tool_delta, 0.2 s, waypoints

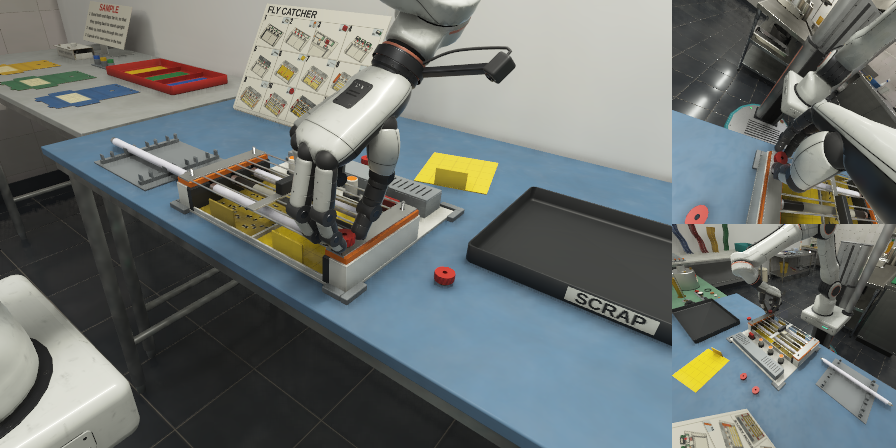R 17 296 490, -1 100 0, -82 -1 -57, 19, tips 22 47 176, 33 86 177, 9 88 177, -14 57 86, -30 57 77. Base. Camera 380, 1 50 86, 100 -1 0

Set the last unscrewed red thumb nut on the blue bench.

R500501500500500471485t501510497i500498499m500494498r499501496l500501497 B500500500
